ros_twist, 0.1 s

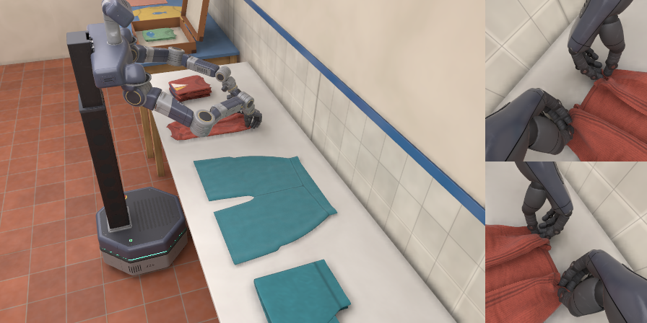R 626 -101 15, -11 5 -99, 78 62 -6, 1, tips 17 43 122, 21 58 125, 4 59 124, -13 56 122, -28 58 110. L 625 25 14, -10 -6 -99, -89 46 6, 0, tips 17 -45 121, 21 -59 124, 5 -57 123, -13 -56 122, -28 -58 109. Base. Camera -24 -1840 1226, 26 74 -62, 95 -33 1

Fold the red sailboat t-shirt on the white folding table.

right_twist: {linear: {x: -0.007, y: -0.009, z: 0.001}, angular: {x: 0.00, y: 0.00, z: 0.00}}
right_gripper: {position: 0.000}
right_thumb: {thumb_x: 0.000, thumb_y: 0.013, thumb_z: -0.006}
right_index: {index_x: 0.000, index_y: 0.000, index_z: 0.000}
right_middle: {middle_x: 0.000, middle_y: 0.000, middle_z: 0.000}
right_ring: {ring_x: 0.000, ring_y: 0.000, ring_z: 0.000}
right_little: {little_x: -0.001, little_y: -0.021, little_z: 0.000}
left_twist: {linear: {x: -0.006, y: 0.004, z: -0.001}, angular: {x: 0.00, y: 0.00, z: 0.00}}
left_gripper: {position: 0.000}
left_thumb: {thumb_x: 0.000, thumb_y: 0.000, thumb_z: 0.000}
left_index: {index_x: 0.000, index_y: 0.000, index_z: 0.000}
left_middle: {middle_x: 0.000, middle_y: 0.000, middle_z: 0.000}
left_ring: {ring_x: 0.000, ring_y: 0.010, ring_z: -0.001}
left_little: {little_x: 0.000, little_y: 0.000, little_z: 0.000}
cmd_vel: {linear: {x: 0.000, y: 0.000}, angular: {z: 0.00}}
